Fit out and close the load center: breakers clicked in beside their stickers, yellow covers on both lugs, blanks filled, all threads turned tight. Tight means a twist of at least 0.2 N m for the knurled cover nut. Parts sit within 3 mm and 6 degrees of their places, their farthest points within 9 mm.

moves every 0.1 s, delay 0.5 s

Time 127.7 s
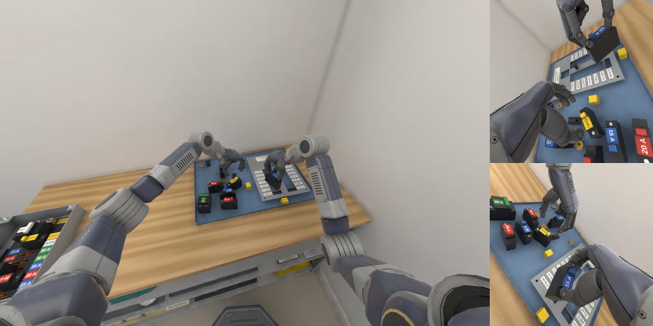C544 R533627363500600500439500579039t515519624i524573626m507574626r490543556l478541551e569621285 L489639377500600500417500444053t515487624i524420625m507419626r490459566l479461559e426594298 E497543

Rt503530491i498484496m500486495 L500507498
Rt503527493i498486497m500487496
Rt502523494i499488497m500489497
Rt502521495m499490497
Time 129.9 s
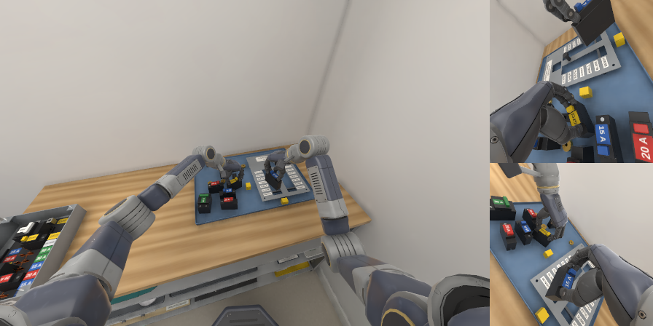C544 R533627363500600500439500579038t515519624i524573626m506573625r490543556l478541551e569621285 L489651376500600500417500444037t515480624i523428625m505428625r490459562l479461556e428598296 E497543

L470492478499530500500t501490498i499506499m499506499l500499498
R499499499 L467500476499532500500t501492499i499505499m500505499r499499499
L468502477500530500500t501486498i499507499m500507498r499498499l500499499
L475502481500524499500t502477495i499511497m500511496r499499500l500499500
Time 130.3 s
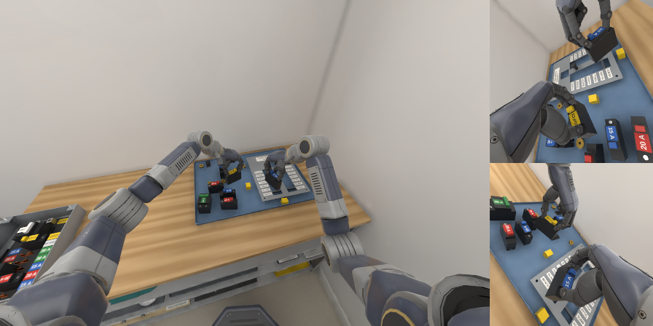C544 R533627363500600500439500579038t515519624i524573626m506573625r490543556l478541551e569621285 L487632375500600500414500450038t515481624i524428625m507428625r490459559l479460553e422590298 E497543

L483501486499517500500t503465490i498517496m499516494l500500501
L492500492499509500500t504462487i498519495m499518493
Ll501500500
Lt503464488m500517494r500499499l500500499
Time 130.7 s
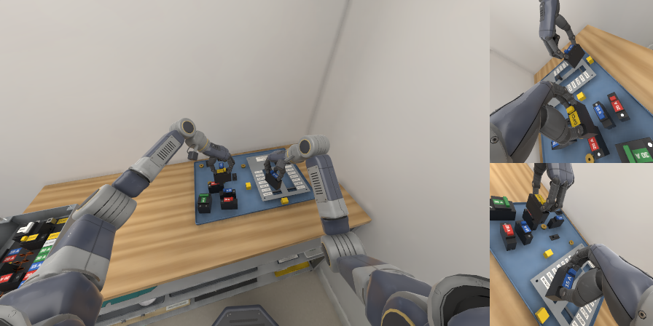C544 R533627363500600500439500579038t515519624i524573626m506573625r490543556l478541551e569621285 L474628366500600500400500491040t515483624i524428625m506428626r490458556l478459551e418589297 E497543

Lt503467490i498517496m500516495
Lt502474493i499514497m500513496
Lt501481496i499510498m499510497 B499504502
Lt501486497i499508498m499508498 B498511505
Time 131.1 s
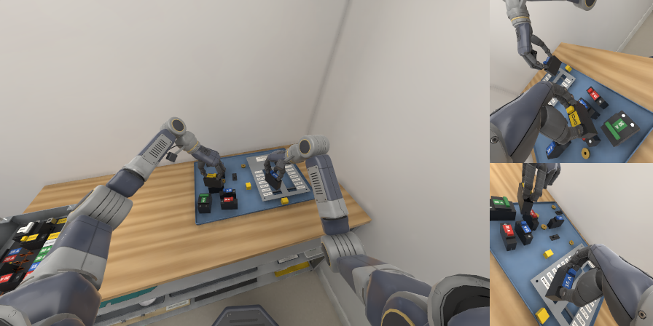C544 R533627363500600500439500579038t515519624i524573626m506573625r490543556l478541551e569621285 L468628362501600500401501512038t515481624i524428625m506428625r489458557l478459552e418588297 E497543

Lt501489498i499507499m500506498 B498519508
Lt501491499i499505499m500505499 B497526511
L495500498t501486498i499507499m500507498 B495533514
Lt502476495i499512498m499511497r500501501l501500501 B493540516
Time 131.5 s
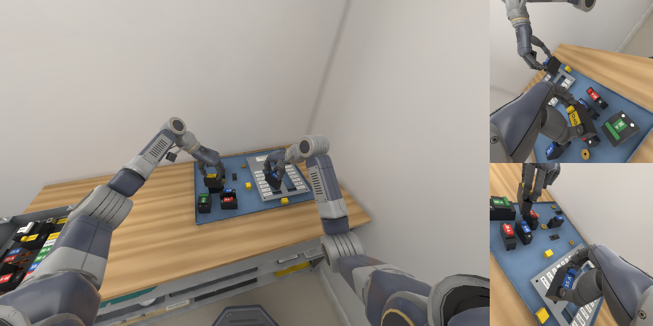C544 R532627363500600500439500579038t515519624i524573626m506573625r490543556l478541551e568621285 L468629362500600500401500512038t515481624i524428626m507428625r490457556l478459551e417588296 E497543

Lt503465490i498517496m499516495 B493546519
B492552522
Lt502469491m500515495r500499499 B491556524
Lt502473493i499514497m500513496l500500499 B490560525
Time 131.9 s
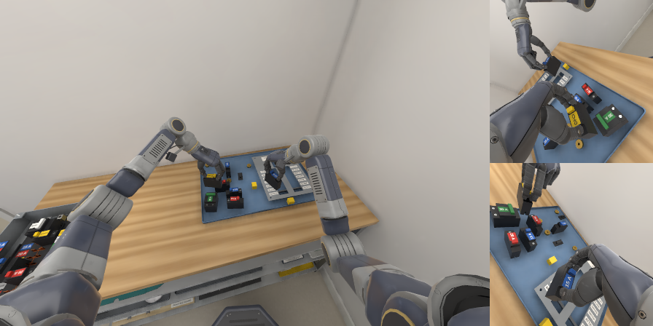C544 R532627363500600500439500579038t515519624i524573626m506573625r490543556l478541551e565621285 L467629361500600500401500512040t515483625i524428626m506428626r490457556l478459551e414589295 E497543

Lt501478495i500512497m500511497 B490563527
Lt501482497i500510498m500509498 B489566528
Lt500486497i499508498m500507498 B489567528
Lt500489498i499506499m500506498 B489567528
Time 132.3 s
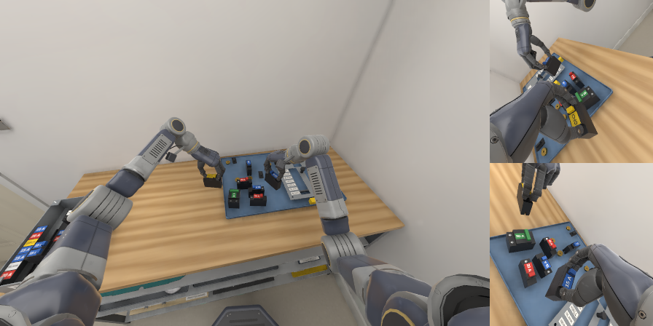C544 R532627363500600500439500579038t515519624i524573626m506573625r490543556l478541551e564621285 L467629361500600500401500512038t515481625i523428626m506428626r490458557l478459552e413589295 E497543

Lt500491499i499505499m500505499 B489567529
Lt501489498m500505498r500501501l501500501 B489567528
Lt501482497i499508499m500508498 B489565527
Lt502474494i499512497m499511496 B490561526
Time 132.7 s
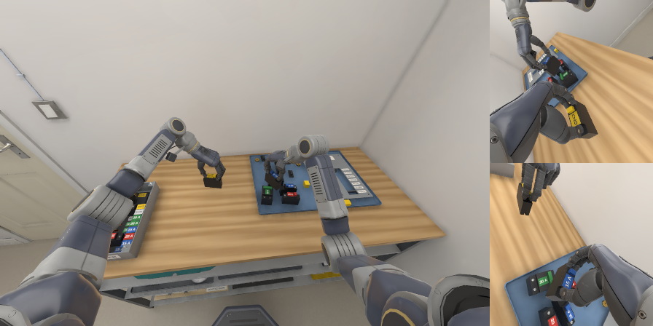C544 R532627363500600500439500579038t515519624i524573626m506573625r490543556l478541551e564621284 L468629361500600500401500512039t515482625i524428626m506428626r490457556l478459551e413589295 E497543

Lt502471493i499514497m499513496 B491557525
Lt502473493r500499499 B492553523
L503499499500501501500t502475494i499512497m500512496l500500499 B492549520
Lt502477495i498511497m500511496 B493543518
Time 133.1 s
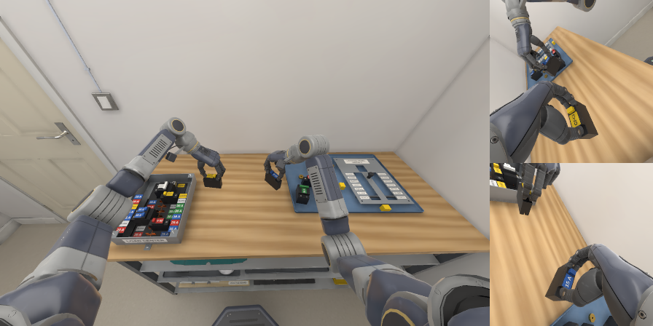C544 R533627363500600500439500579038t515519624i524573626m506573625r490543556l478541551e565621285 L468629361500600500401501512040t515483625i524428626m507428626r490457556l478459551e414589295 E497543

Lt502479496m500510497 B494536515
Lt502480496i499510498m499509497 B496529513
Lt502481496i499509498l500499500 B497522509
B498515506
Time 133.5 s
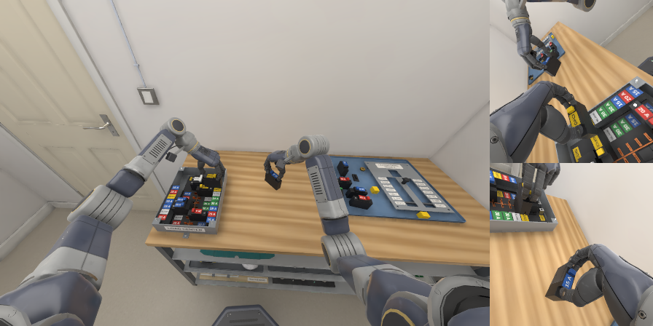C544 R533627363500600500439500579038t515519624i524573626m506573625r490543556l478541551e567621285 L468629361501600500401501512039t515482624i524429626m506428626r490457557l478459552e416588296 E497543

B499507503
hold
Lt502477495i499511498m500510497
Lm500511497
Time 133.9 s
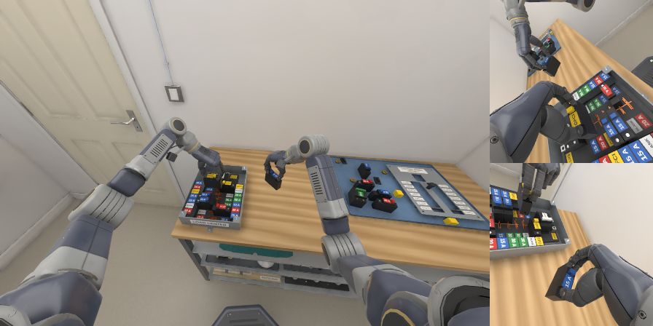C544 R533627363500600500439500579038t515519624i524573626m506573625r490543556l478541551e569621285 L468629362500600500401500512039t515482625i524429626m506428626r490457556l478459551e418588297 E497543

hold
Lt501478496m500510497
Lt501480496i499510498m500509497
Lt501482497i499509498
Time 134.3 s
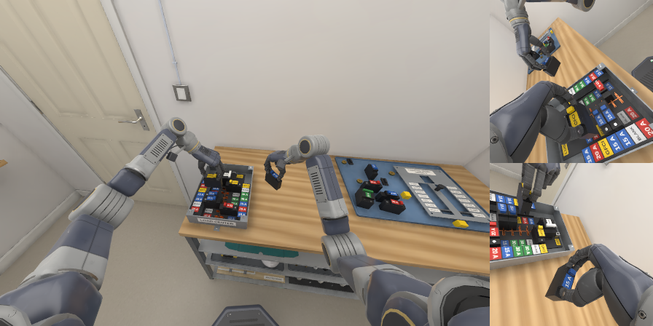C544 R533627363500600500439500579038t515519624i524573626m506573625r490543556l478541551e569621285 L468629362500600500401500512039t515482625i523428626m506428626r490457556l478458551e419588297 E497543

Lt501484497i499508498m499508497
Lt501485497m499507497
Lm499507498
L499507499t502481497i499509498m500508498
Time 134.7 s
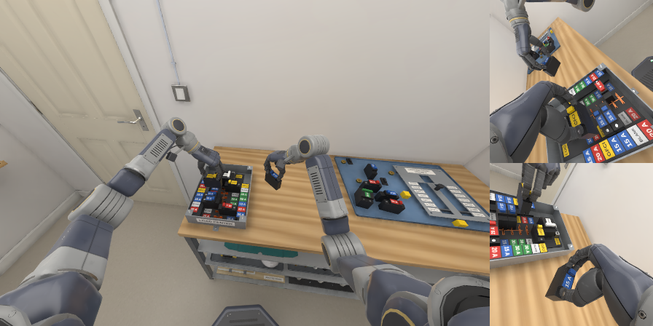C544 R533627363500600500439500579038t515519624i524573626m506573625r490543556l478541551e569621285 L468629362500600500401500512039t515482625i524428626m507428626r490457556l478458551e418588297 E497543

L498518499500499500500t502473494i499512497m500512497
L499527499t503468491i499515496m500514495
L500531498501499500500t502471492
L500529497t502474494i498513497m499513496
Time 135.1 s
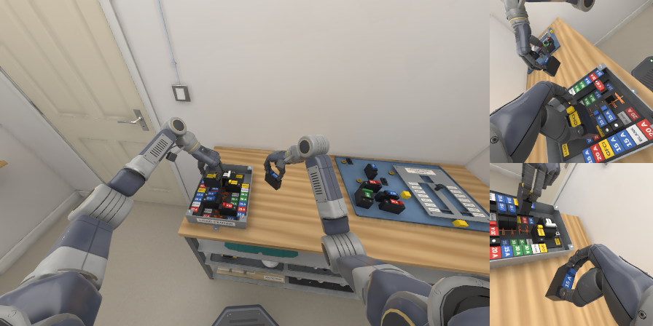C544 R532627363500600500439500579038t515519624i524573626m506573625r490543556l478541551e569621285 L468629361500600500401500512039t515483625i524429626m506428625r490457556l478458551e418588297 E497543

L500522497t502477494i498512497m499511496
L500515497t502479496i498510498m499510497
L500512497t501483496i499509498m500508497
L500511498t501484497i499508498m500507498
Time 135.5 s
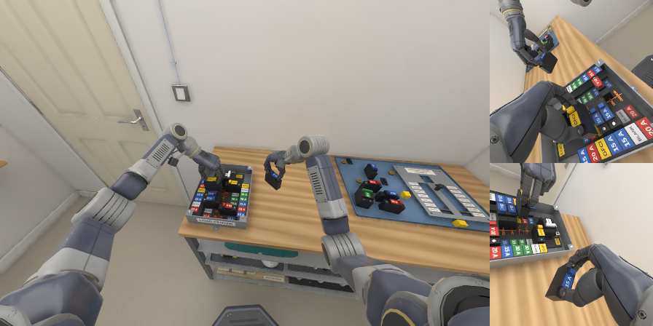C544 R533627363500600500439500579038t515519624i524573626m506573625r490543556l478541551e569621285 L468638362500600500401500511038t515482625i524429626m507428626r490457556l478458551e420593295 E497543

L500512499t501485497
L500513499t502480496i499509498m499509497
L500514498t503472493i499513497m499512496
L500516498t503462488i498518495m499517494
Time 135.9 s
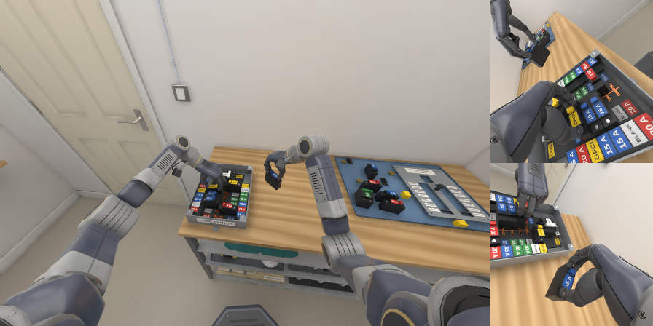C544 R532627363500600500439500579038t515519624i524573626m506573625r490543556l478541551e569621285 L467647361500600500401500511039t515482625i523428626m506428626r490457556l478458551e421597294 E497543

Lt504456484i498521494m499520492
L499509498t504455484i498521494e499500500
L499501498t504457485i498520494
L499498498t504462488i498518495m500517494
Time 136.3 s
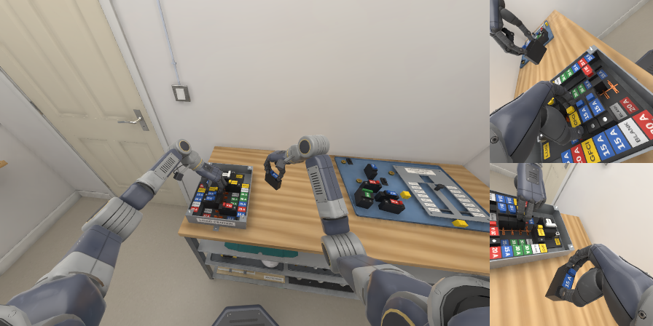C544 R532627363500600500439500579038t515519624i524573626m506573625r490543556l478541551e569622286 L467651362500600501401500511039t515483624i523429625m506429625r490457556l478458551e422598295 E497543

Lt502470492i499514497m500513496
L500498498t501477495i499510498m500510497
Lt501483497i499508499m500507498
Lt501487498i499506499m500506498
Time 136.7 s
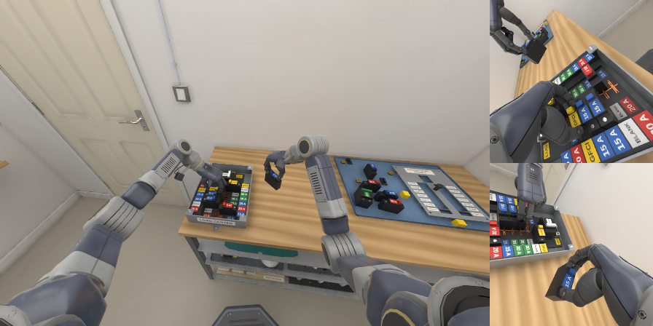C544 R532627364500600500439500579038t515519624i524573626m506573625r490543556l478541551e569621286 L467651362500600501401500511038t515482624i523430625m506430625r490457556l478458551e421597295 E497543

Lt501489499i500505499m500505499
Lt500493499i500503499m500503499
Lt500498500i500501500m500501500
Lt500501500i500499500m500499500
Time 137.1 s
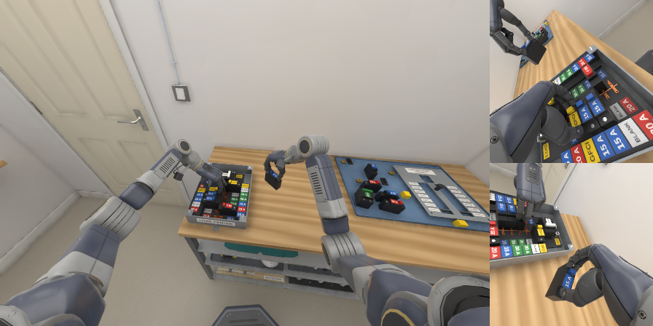C544 R532627363500600500439500579038t515519624i524573626m506573625r490543556l478541551e569621285 L467651361500600500401500511039t515483624i524429625m506429625r490457556l478458551e421597294 E497543

Lt500502500i500498500m500498500
Lt500503500i500497500m500497500
Lt500504500i500494500m500494500r500501501l500500501
Li500493500m500493500r500502503l501502503
Lt500501500r500501503l501502505
Lr500502506l500501503
Lt500499500r500500504l501501505
R497499498500499500500 Lr500501503
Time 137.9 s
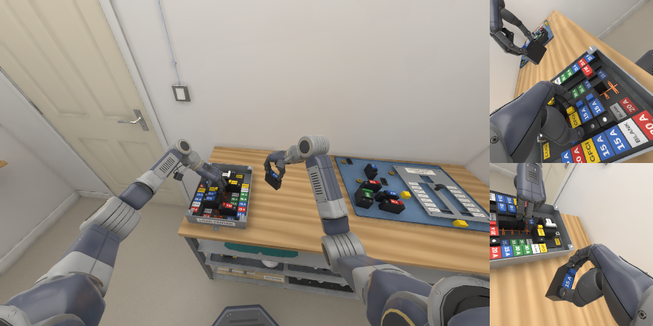C544 R532627363500600500439500579038t515519624i524573626m506573625r490543556l478541551e569621285 L467650361500600500401500511047t515487625i524425626m506425626r490457556l478458551e421597294 E497543

R489499495500495500500 Lr500500502l501501503
R478500491500490500500 Lt500499500r500500502l500500502
R467500487500484500500 Lr500500502
R459500484500480500500 L500496499r500500502l500500501
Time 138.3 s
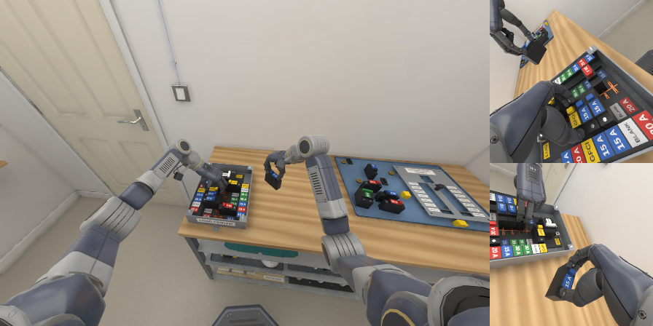C544 R532627363500600500439500579038t515519624i524573626m506573625r490543556l478541551e569621285 L467651361500600500401500511054t515488625i524420626m506420626r490459562l478460555e421597294 E497543

R455500483500478500500 L500486499
R454500483500478500500 L497475500500498500500
R454500483500478501500 L489466504500492500500
R455501483500478501500 L479465508499485500500
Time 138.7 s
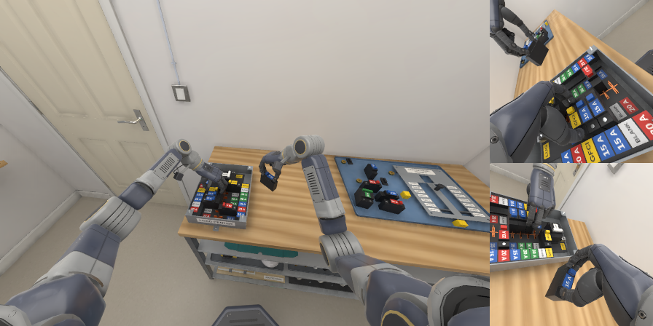C544 R524627360500600500428500569038t515519624i524573626m506573625r490543556l478541551e567621286 L467650361500600500401500511053t515487625i524420626m506419626r490459564l479461559e421597294 E497543

R456501483501479500500 L469478512499478500500
R460500485501481500500 L465492514500476500500e482497491
R470499489500486501500 L472499512500480500500
R481500492500491501500 L482499508500487500500
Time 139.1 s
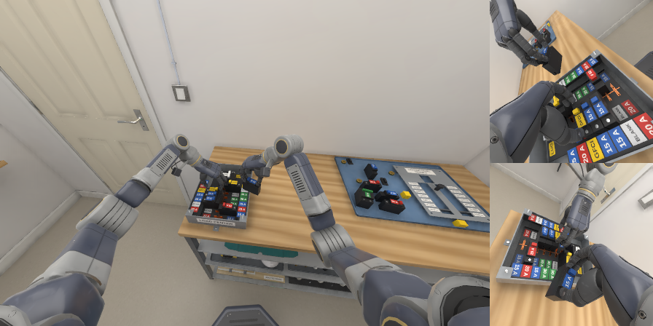C544 R504628353500600500409500542038t515519624i524573626m506573625r490543556l478541551e561619290 L465641362500600500400500506053t515487625i524420626m506419626r490459566l479461559e418594294 E497543

R493499496 L493500503501494500500
R500499498
hold
L501499498
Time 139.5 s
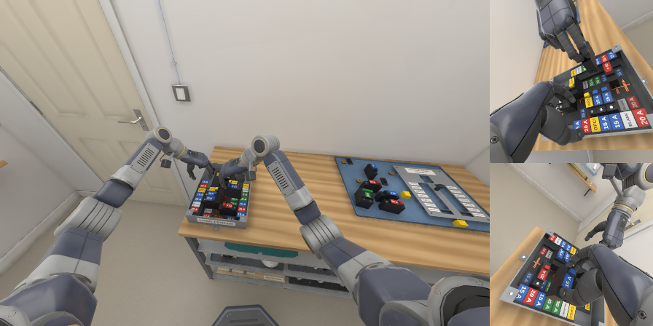C544 R487628347500600500401500515038t515519624i524573626m506573625r490543556l478541551e555615294 L452635368500600499403500474053t515487625i524420626m506419626r490459566l479461559e411593290 E497543

hold
hold
hold
R502499499
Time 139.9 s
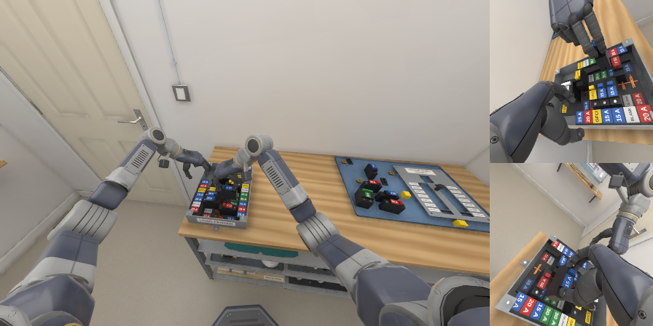C544 R485629346500600500401500512038t515519624i524573626m506573625r490543556l478541551e553615294 L450636369500600500405500469053t515487625i524420626m506419626r490459566l479461559e410593289 E497543

hold
Rt501524494
hold
R501500499
R500507500
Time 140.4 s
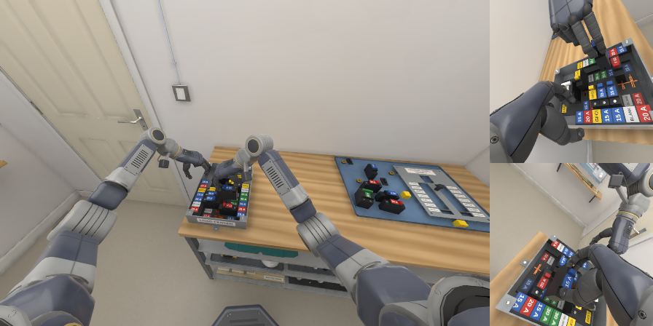C544 R485629346500600500401500512038t515519624i524573626m506573625r490543556l478541551e553615294 L450636369500600500405500469053t515487625i524420626m506419626r490459566l479461559e410593289 E497543

R500518501
R500527500
R500532499
R501529498
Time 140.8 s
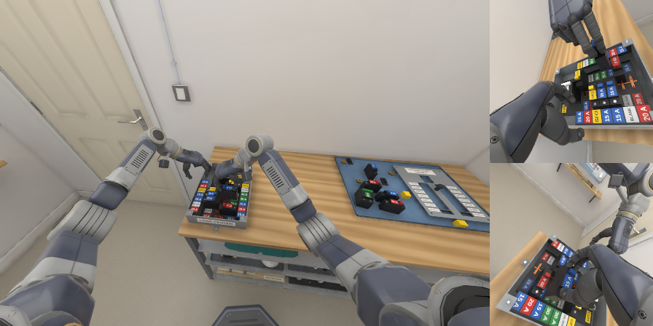C544 R485629346500600500401500512038t515519624i524573626m506573625r490543556l478541551e554615294 L450636369500600500405500469053t515487625i524420626m506419626r490459566l479461559e410593289 E497543

R501521497
R501515497
R501513498
R501512499
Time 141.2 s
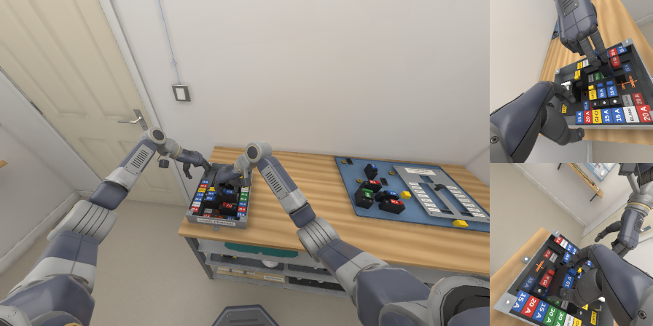C544 R485640347500600500401500512038t514519624i524573626m506573625r490543556l478541551e554618291 L450636369500600500405500469053t515487625i524420626m506419626r490459566l479461559e410593289 E497543

R500513499
R500513498
R501515498
R501517498t503528493i498486497m500487496
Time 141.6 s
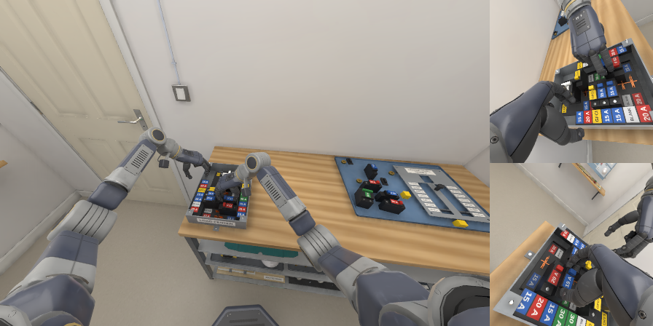C544 R485648346500600500401500512038t515519624i524573626m506573625r490543556l478541551e554621287 L450636369500600500405500469053t515487625i524420626m506419626r490459566l479461559e410593289 E497543

R501516499t503533490i498484496m500485495
R501510499t504538487i498481495m499483494
R501502499m499483494
R501499498500500500500t504537488
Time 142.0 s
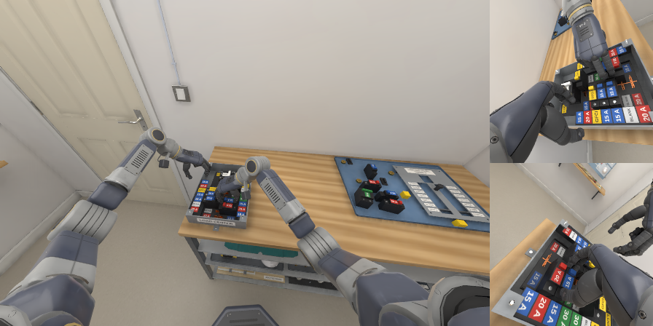C544 R484651347499600501401499512038t514519624i524572625m506572625r490543556l478541551e554622288 L450635370500600500405500469053t515487625i524420626m506419626r490459566l479461559e410594291 E497543

R501498498t503535489i498483495m500484494
Rt503530492i498485497m500487496
Rt502524495i498488498m500490497
Rt502518497i499491499m499492498
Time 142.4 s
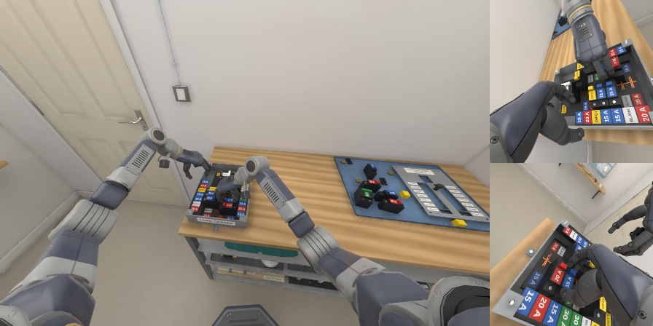C544 R484651347500600500401500512038t515519624i524572625m506572625r490543556l478541551e554622288 L450636370500600500405500469053t515487625i524420626m506419626r490459566l479461559e410593290 E497543

Rt501514497i499493498m499494498
Rt501511498i500494499m500495499
Rt501510499i500495499m500496499
Rt501514498i499492499m500493498r500500501
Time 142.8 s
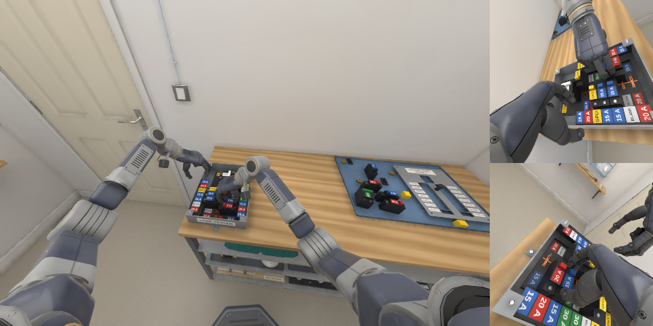C544 R485650346500600501401500512039t514519625i524572626m506573625r490543556l478541551e554622286 L450636369500600500405500469053t515487625i524420626m506419626r490459566l479461559e410593289 E497543

R501498498t502524494i498488497m500489496r500499501l500500501
Rt503532491i498484496m499485495
Rt503531491
Rt502520496i499490498m500490497r500501499l500500499
Rt500504500i500498500m500498500
Rt500499500i500501500m501501500r500501500l500500499
Rt500497500i500503500m500503500r500500501
Rt500497500i500504500m500504500l500500501
Rt500495500i500506500m500505500r500499501
R501500499t501496500i500506500m500505500r500498504l501498503
Rr500500504l501498505
Rt501500500r500498506l501499503
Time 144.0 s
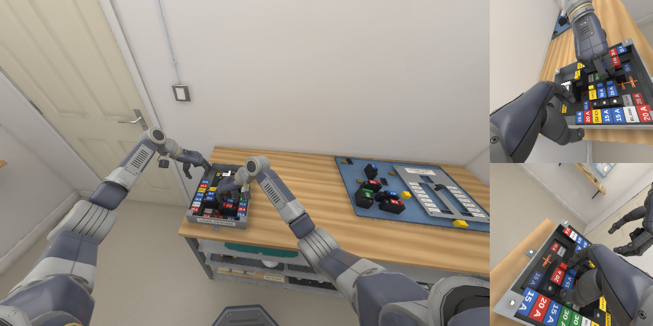C544 R485650346500600501401500512042t514517625i524574626m506574626r490543557l478541551e554622286 L450636369500600500405500469053t515487625i524420626m506419626r490459566l479461559e410593289 E497543

Rr500499505l500500502
R501496499l500500502 L504499499
R501485499r500500502 L512499499
R505473500500502500500 L523499500
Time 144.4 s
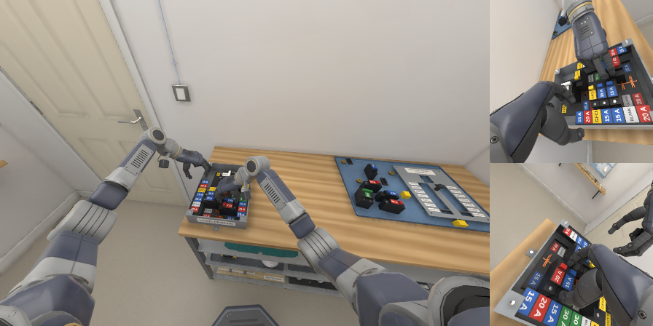C544 R485650346500600501401500512052t514513625i524580626m506580626r490542559l478540553e554622287 L450636369500600500405500469053t515487625i524420626m506419626r490459566l479461559e410593290 E497543

R517466500500505500500i500499500r500500501l501500502e509494507 L536499501
R531467501500510500500e516498502 L545499501
R545480502499514500500 L549499501500499501500
R554494502499517500500l500500501 L549499501e522496513
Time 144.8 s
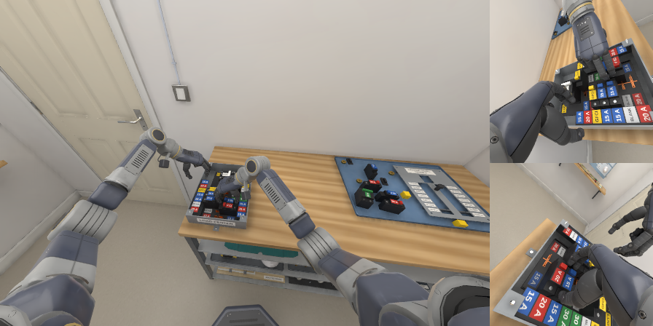C544 R485649346500600501401500512053t515513625i524581626m506581626r490540565l478539557e554621287 L451636369500600500405500469053t515487625i524420626m506419626r490459566l479461559e411594290 E497543

R556500502500518500500 L549499501500500500500e523495513
R555500502500518500500 L548499501e526495513
R555500503499518500500 L546499500e527496512
R555500503499518500500 L541499501e526495510
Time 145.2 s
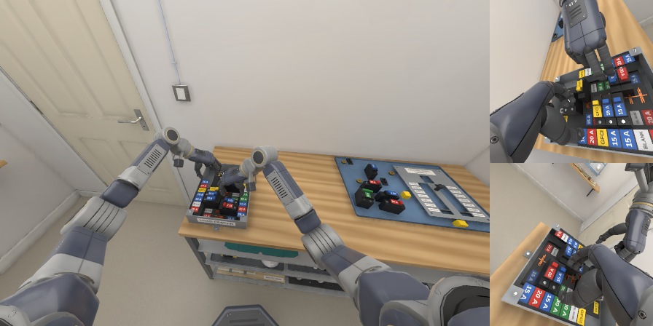C544 R494636347500600501403500523052t515513625i524580626m506581626r490540566l479539559e560621287 L467636370500600500405500469053t515487625i524420626m506419626r490459566l479461559e418594294 E497543

R555501503500518499500 L531500501
R554500503500518499500 L520499499
R554500503500518499500 L509499499
R554500503500518499500 L501499499
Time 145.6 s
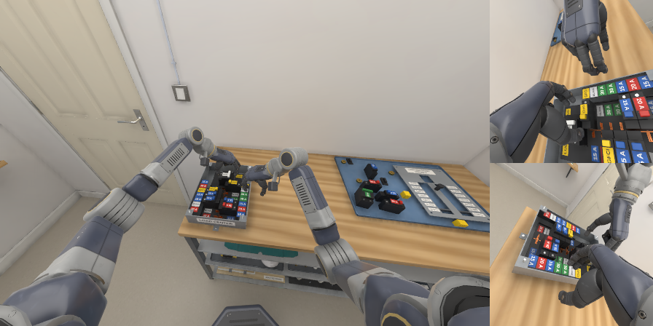C544 R518635349499600500412499548052t515513625i524580626m506581626r490540566l479539559e567627278 L488636371499600499405499469053t515487625i524420626m506419626r490459566l479461559e428592299 E497543

R554500502500518500500
R554500502500518500500
R554500503500518499500
R554499503500518499500
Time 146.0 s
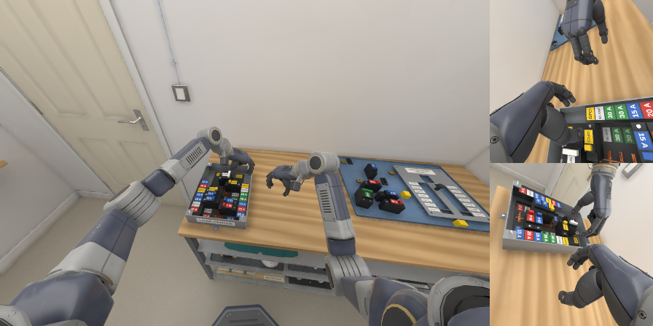C544 R542636350500600500429500570052t515513625i524580626m506581626r490540566l479539559e571629272 L500635372499600499405499469053t515487625i524420626m506419626r490459566l479461559e434591302 E497543

R555499503500518500500
R554500503500518500500
R554500503500518499500
R554500503500518499500
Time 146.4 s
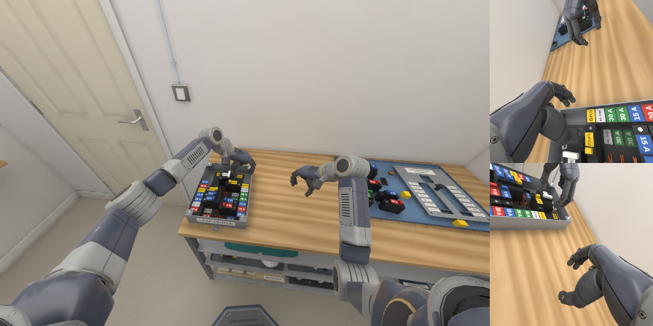C544 R566636352499600500451500587052t515513625i524580626m506581626r490540566l479539559e574630269 L500635372500600500405499469053t515487625i524420626m506419626r490459566l479461559e434591302 E497543

R554499503500518499500
R554499502500518499500
R554499502501518500500
R554500503501518500500e517487506
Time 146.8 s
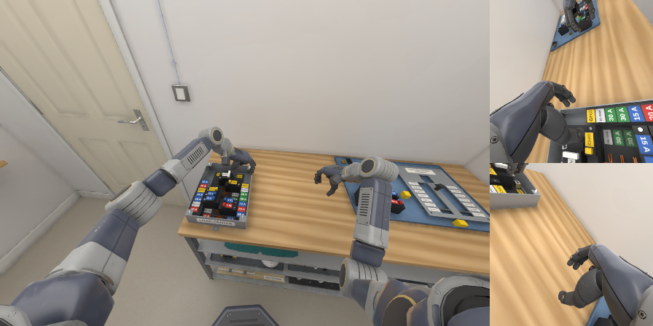C544 R590637354499600500476500597052t515513625i524580626m506581626r490540566l479539559e579628270 L500635372500600500405499469053t515487625i524420626m506419626r490459566l479461559e434591302 E497543

R553500503500518499500e518485507
R549499502500517499500
R537499501500513499500
R523498501500508499500
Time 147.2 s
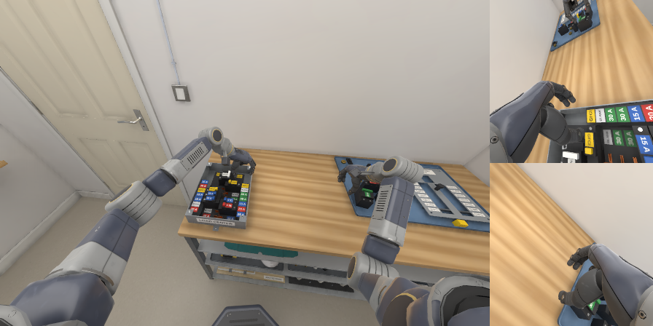C544 R614637356500600500504500600052t515513625i524580626m506581626r490540566l479539559e585624272 L500635372500600500405499469053t515487625i524420626m506419626r490459566l479461559e434591302 E497543

R510498500
R502498499501501499500
hold
hold
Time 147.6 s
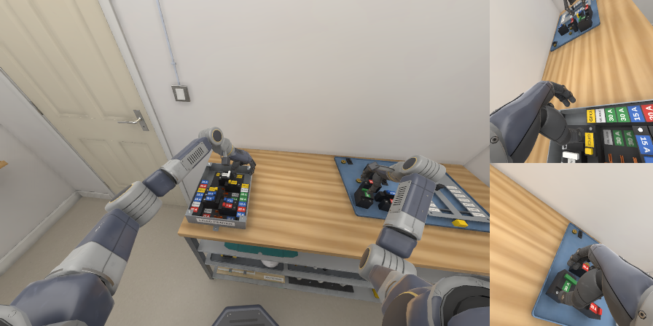C544 R637637357499600500529501596052t515513625i524580626m506581626r490540566l479539559e591618275 L500636372499600500405499469053t515487625i524420626m506419626r490459566l479461559e433591302 E497543

R498499499
hold
hold
hold
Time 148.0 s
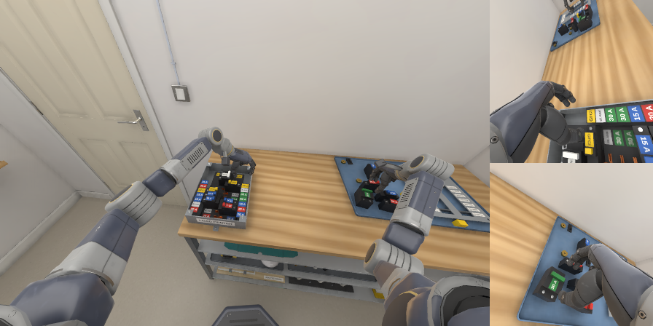C544 R641637358500600500534500594052t515513625i524580626m506581626r490540566l479539559e592617276 L500636372500600500405499469053t515487625i524420626m506419626r490459566l479461559e433591302 E497543

R499509499 L498499498
R499520499
R499529499 L499499499
R499532499
R499526499
R498516499
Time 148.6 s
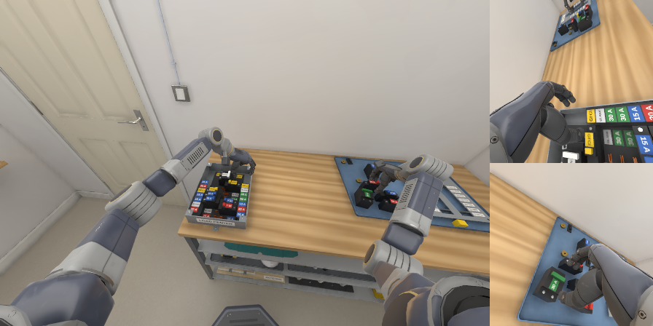C544 R641637358500600500534500594052t515513625i524580626m506581626r490540566l479539559e592618275 L500636372500600500405499469053t515487625i524420626m506419626r490459566l479461559e433591302 E497543

R499506499
R499501498
hold
hold
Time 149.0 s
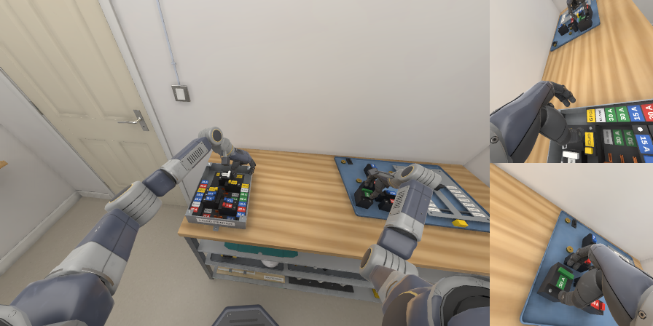C544 R641650358500600500534500594052t515513625i524580626m506581626r490540566l479539559e589621273 L500636372500600499405499469053t515487625i524420626m506419626r490459566l479461559e433591302 E497543

Rt500504500i500496500m500496500 L490500497500494500500
Ri500495500m500495500 L478499494500488500500
Ri500495500m500495500 L465499491500481500500
Rt500505500i500494500m500495500 L457499489501476499500e458513477
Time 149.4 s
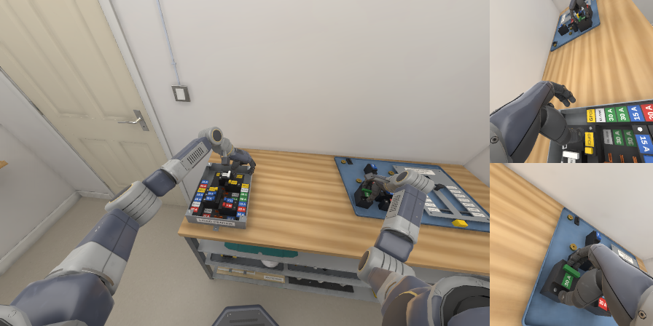C544 R641653358500600501534499594052t515513625i524580626m506581625r490540566l479539559e589621273 L500636372500600500405499469053t515487625i524420626m506419626r490459566l479461559e434591302 E497543

Ri500494500m500499500 L453500488500474499500
Rt500505500i500499500 L453499488500473500500
Rt500506499 L453499488500472500500
R499500498t500503499i500497499m500499499 L453499488500472500500
